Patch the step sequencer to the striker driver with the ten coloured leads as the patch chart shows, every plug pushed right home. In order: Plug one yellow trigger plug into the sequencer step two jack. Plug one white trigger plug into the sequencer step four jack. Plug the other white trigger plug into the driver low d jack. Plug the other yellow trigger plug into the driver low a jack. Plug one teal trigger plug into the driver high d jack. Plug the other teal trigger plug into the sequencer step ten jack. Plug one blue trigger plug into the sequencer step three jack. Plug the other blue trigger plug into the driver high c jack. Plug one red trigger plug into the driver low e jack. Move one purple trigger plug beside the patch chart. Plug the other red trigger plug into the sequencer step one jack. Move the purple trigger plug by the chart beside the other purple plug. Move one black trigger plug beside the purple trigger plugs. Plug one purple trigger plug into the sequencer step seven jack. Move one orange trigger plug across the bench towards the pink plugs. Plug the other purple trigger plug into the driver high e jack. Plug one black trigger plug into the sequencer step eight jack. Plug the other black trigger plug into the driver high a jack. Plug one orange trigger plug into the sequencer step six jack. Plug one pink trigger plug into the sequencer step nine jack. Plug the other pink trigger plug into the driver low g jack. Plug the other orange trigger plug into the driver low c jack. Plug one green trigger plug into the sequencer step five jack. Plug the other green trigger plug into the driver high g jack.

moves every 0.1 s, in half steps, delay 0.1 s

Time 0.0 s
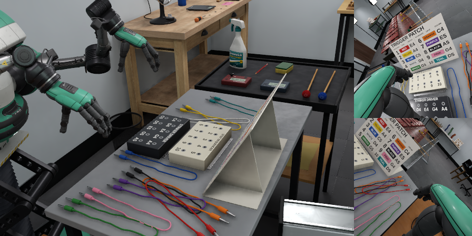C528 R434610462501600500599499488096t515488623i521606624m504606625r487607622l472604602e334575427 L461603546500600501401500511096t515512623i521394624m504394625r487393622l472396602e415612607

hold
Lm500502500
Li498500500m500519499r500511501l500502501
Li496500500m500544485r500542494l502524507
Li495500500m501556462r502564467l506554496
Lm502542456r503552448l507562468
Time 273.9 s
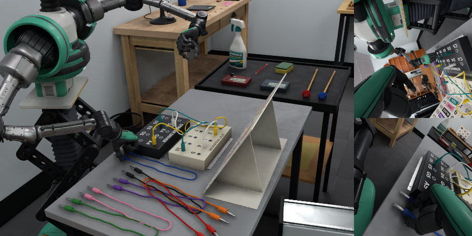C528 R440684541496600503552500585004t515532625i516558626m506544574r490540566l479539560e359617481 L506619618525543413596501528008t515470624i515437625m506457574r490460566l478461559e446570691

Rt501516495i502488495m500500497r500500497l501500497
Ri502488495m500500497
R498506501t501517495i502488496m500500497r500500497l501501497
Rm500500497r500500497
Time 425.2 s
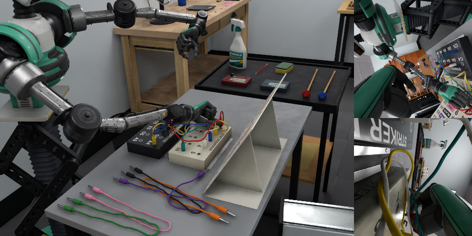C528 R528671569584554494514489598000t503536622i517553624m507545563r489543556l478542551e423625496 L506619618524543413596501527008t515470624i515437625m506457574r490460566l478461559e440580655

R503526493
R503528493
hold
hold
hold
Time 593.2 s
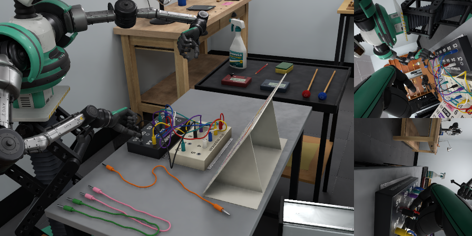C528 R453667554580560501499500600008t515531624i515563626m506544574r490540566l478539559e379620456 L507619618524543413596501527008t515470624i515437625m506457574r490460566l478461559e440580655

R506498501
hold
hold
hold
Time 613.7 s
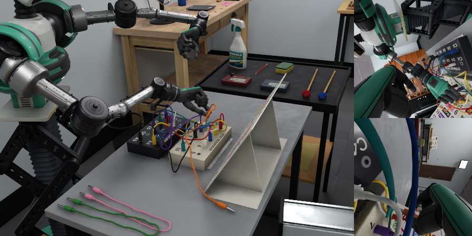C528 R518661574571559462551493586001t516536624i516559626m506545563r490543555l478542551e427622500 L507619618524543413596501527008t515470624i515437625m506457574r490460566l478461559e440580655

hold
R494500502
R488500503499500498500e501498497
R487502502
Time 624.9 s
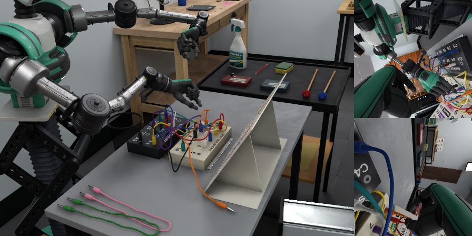C528 R508650578566564460551500586008t514530624i516564626m506543571r490540561l479539555e429618499 L507619618524543413596501527008t515470624i515437625m506457574r490460566l478461559e440580655

R456432446513504523500m500500502r500499503l500500504
R448452431511504524500m500500502l500500502
R440478423513504525500r500500502
R436494418514504524500r500501502
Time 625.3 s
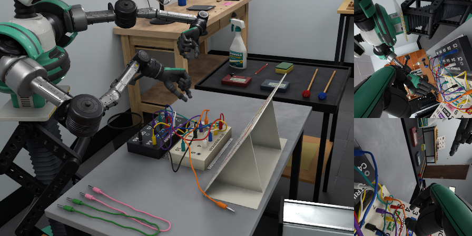C528 R498640568556575465553501585008t515530624i516563626m506543573r490539564l479539559e427615489 L507619618524543413596501527008t515470624i515437625m506457574r490460566l478461559e440580655

R434502414514504524500m500500501
R433504413514502524500
R433504413514502524500
R433504413514504524500
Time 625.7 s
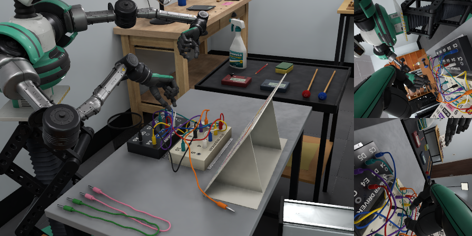C528 R484641551543586473554500584008t515530624i516563626m506543574r490540566l479539560e416613471 L507619618524543413596501527008t515470624i515437625m506457574r490460566l478461559e440580655

R434504414513504525500
R436504413513502525500
R436506413514502524500
R434508414515504521500
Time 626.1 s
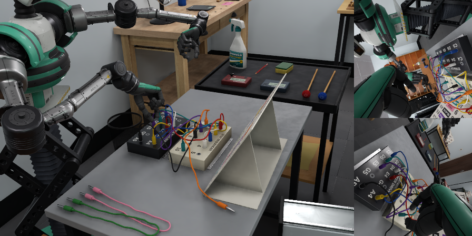C528 R470642533528594481555501584008t515530624i516563626m506543574r490540566l479539560e399605454 L507619618524543413596501527008t515470624i515437625m506457574r490460566l478461559e440580655

R434518417514504520500
R436530420511504519500
R435538423511504519500
R435542423511502517500
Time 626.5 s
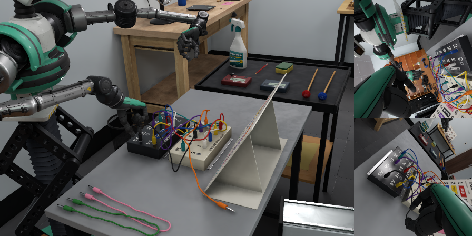C528 R455647517515598489556501583008t515530624i516563626m506543574r490540566l479539560e379588444 L507619618524543413596501527008t515470624i515437625m506457574r490460566l478461559e440580655

R436544425510502515500
R436544425510504515500e446432506
R436546425510504515500
R438546426510502515500
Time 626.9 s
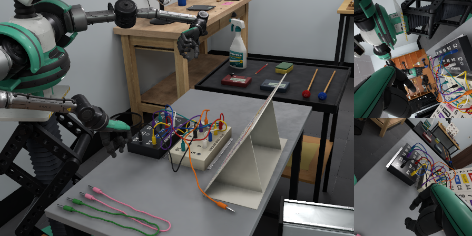C528 R441656502504600496558501582008t515530624i516563626m506543574r490540566l479539560e366570443 L507619618524543413596501527008t515470624i515437625m506457574r490460566l478461559e440580655

R439554433509502513500
R444558439507502510500
R457548452505500507500
R471534469502500506500
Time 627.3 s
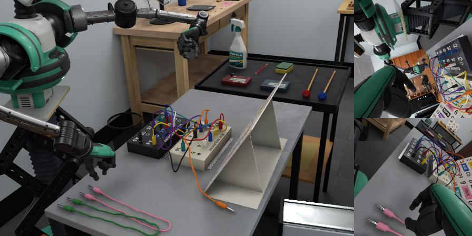C528 R429667489496600502559501581008t515530624i516563626m506543574r490540566l479539560e359565445 L507619618524543413596501527008t515470624i515437625m506457574r490460566l478461559e440580656

R485518486
hold
hold
hold
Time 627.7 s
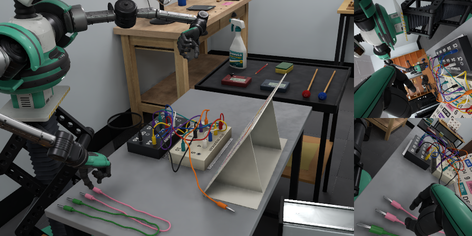C528 R426671486494600502559501581008t515530624i516563626m506543574r490540566l479539560e359566445 L507619618524543413596501527008t515470624i515437625m506457574r490460566l478461559e440580655

R495512513502500499500
R492526527
R488538540
R488542542501500497500
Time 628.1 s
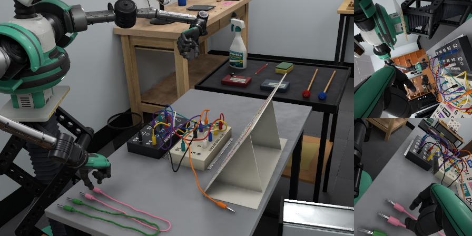C528 R425674490495600503559500581008t515530624i516563626m506543574r490540566l479539560e360567444 L507619618524543413596501527008t515470624i515437625m506457574r490460566l478461559e440580655

R491542530
R496538515
R498528504
R498518501
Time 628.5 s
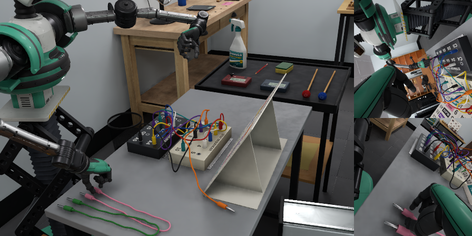C528 R424683495496600504559499581008t515530624i516563626m506543574r490540566l479539560e365573443 L507619618524543413596501527008t515470624i515437625m506457574r490460566l478461559e440580656

R499508498
R499504498
Ri499501500
hold
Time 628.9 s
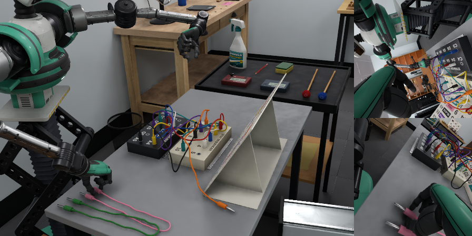C528 R424684495496600504559499581007t515530624i515563625m506543574r490540566l479539560e365574443 L507619618524543413596501527008t515470624i515437625m506457574r490460566l478461559e440580655

Rt501501500i500498500
Rt500504500i500496500
hold
Ri501495500
Rt500503500i501495500
Rt500498500
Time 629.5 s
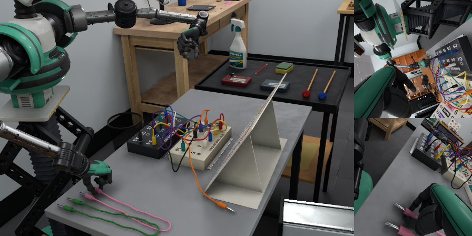C528 R424684496497600504559499581003t515534624i516561626m506543574r490540566l479539560e365574443 L507619618524543413596501527008t515470624i515437625m506457574r490460566l478461559e440580655

Rt501504499i501494498m500500499
Rt501509497i501489496m500500497r500500497l500500497
Rt501515495i502486494l501500497
Ri502488495m500500497r500500497
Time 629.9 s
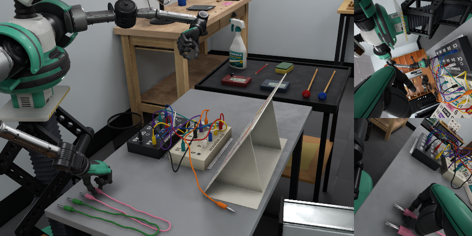C528 R424684495496600504559499581002t515534624i516558625m506543573r490540564l479539558e365574443 L507619618524543413596501527008t515470624i515437625m506457574r490460566l478461559e440580655

Ri502487496m500500497r500500497l501501497
Rm500500497r500500497
R499504498499500503500t502513496i502487496m500500497
R501504494505500511500m500500497r500500497l500500498
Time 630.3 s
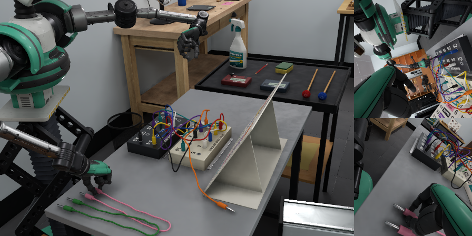C528 R424684495496600504559499581001t515535624i516558625m506544570r490540561l479540555e365574443 L507619618524543413596501527008t515470624i515437625m506457574r490460566l478461559e440580655

R503504493512500518500
R505506494518500526500t502514496m500500497r500501497l500500498
R507506493521500531500
R507504493523500533500t502513496m500500497l500501498
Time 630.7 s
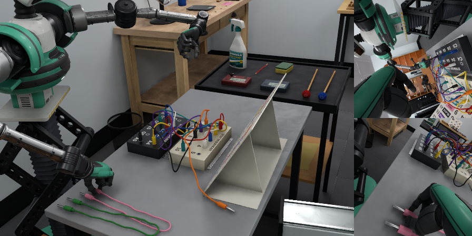C528 R424684495482597513559500581001t515534624i516557625m507544566r490540558l479540553e368579442 L507619618524543413596501527008t515470624i515437625m506457574r490460566l478461559e440580655

R507504493524500532500
R508506494524500532500m500501498r499501499
R508506494523500533500
R508506494523500533500
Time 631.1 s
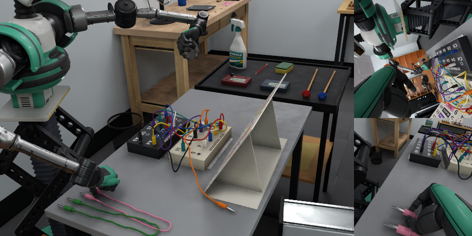C528 R425684494464589528559499581001t516534624i516558625m507544564r490541557l479541551e373585443 L507619618524543413596501527008t515470624i515437625m506457574r490460566l478461559e440580656

R507508493521500531500t500513496r500502499l500501500
R507506493519500528500
R505506494517500525500
R505504497510500515500
